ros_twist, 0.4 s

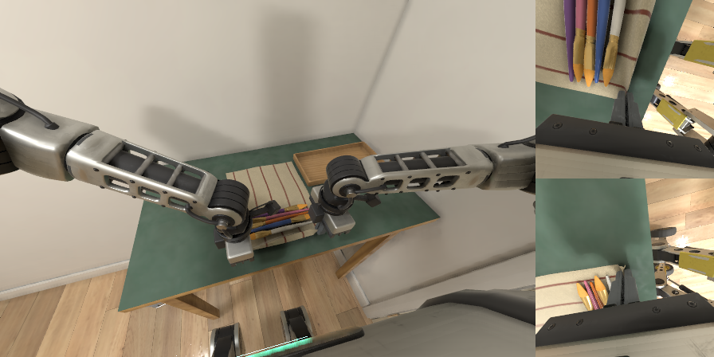R 304 -202 21, 0 0 -100, -100 -6 0, 2. L 290 12 21, 0 0 -100, -100 -6 0, 2. Base. Head -12 48. Camera 117 -16 470, 65 -14 -74, -21 -98 0

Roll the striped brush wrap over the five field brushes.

right_twist: {linear: {x: 0.053, y: 0.003, z: 0.074}, angular: {x: 0.00, y: 0.13, z: 0.00}}
right_gripper: {position: 0.000}
left_twist: {linear: {x: 0.056, y: 0.004, z: 0.074}, angular: {x: -0.01, y: 0.13, z: 0.00}}
left_gripper: {position: 0.000}
cmd_vel: {linear: {x: 0.000, y: 0.000}, angular: {z: 0.000}}
head: {pan: 0.00, tilt: 0.00}
